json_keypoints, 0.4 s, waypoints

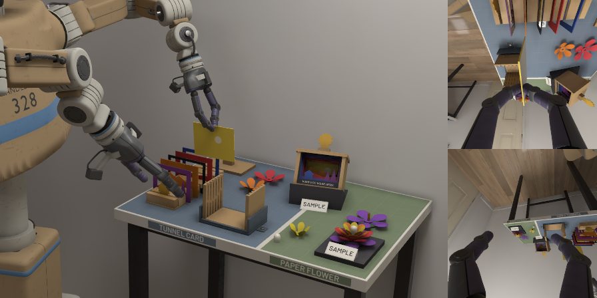R 405 -142 265, 45 44 -77, -77 64 -9, 102, tips 0 -60 146, 0 59 147. L 394 367 222, 40 -20 -90, 34 94 -5, 0, tips 0 7 145, 0 -6 146. Base. Camera 784 -1397 807, -19 92 -34, 98 21 3
{"right": {"points": [350.4, -194.7, 358.4, 451.6, -180.7, 270.7, 358.4, -102.9, 260.2], "thumb": [0.0, -59.6, 146.3], "index": [0.0, 58.9, 146.7]}, "left": {"points": [345.8, 390.2, 329.8, 397.1, 376.1, 221.8, 390.3, 357.3, 222.8], "thumb": [0.0, 7.2, 145.3], "index": [0.0, -6.2, 146.3]}, "base": [0.0, 0.0, 0.000]}

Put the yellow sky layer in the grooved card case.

{"right": {"points": [349.8, -195.0, 358.6, 451.3, -180.9, 271.1, 357.6, -102.9, 260.6], "thumb": [0.0, -59.8, 146.2], "index": [0.0, 59.2, 146.6]}, "left": {"points": [423.4, 347.2, 327.2, 475.8, 324.9, 221.2, 468.9, 306.2, 223.6], "thumb": [0.0, -1.7, 141.3], "index": [0.0, 8.4, 139.2]}}
